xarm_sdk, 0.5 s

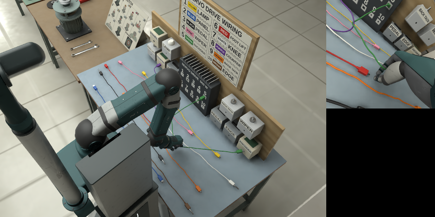R -36 -354 829, 0 0 -100, -30 -95 0, 0, tips 15 38 124, 17 53 125, 6 44 74. Base. Camera -527 184 2158, 44 -40 -80, -68 -73 0
arm.set_servo_cartesian([-35.7, -353.9, 828.5, 179.8, 0.0, -17.6])
arm.set_gripper_position(0)
arm.move_thumb(15.1, 37.6, 124.4)
arm.move_index(16.5, 53.3, 124.7)
arm.move_middle(6.3, 43.5, 73.6)
base.move(0.0, 0.0, 0.0)

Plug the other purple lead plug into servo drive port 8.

arm.set_servo_cartesian([-36.8, -362.0, 828.5, 179.8, -0.1, -17.3])
arm.set_gripper_position(152)
arm.move_thumb(15.1, 23.6, 124.4)
arm.move_index(14.3, 70.9, 124.1)
arm.move_middle(6.2, 43.4, 74.8)
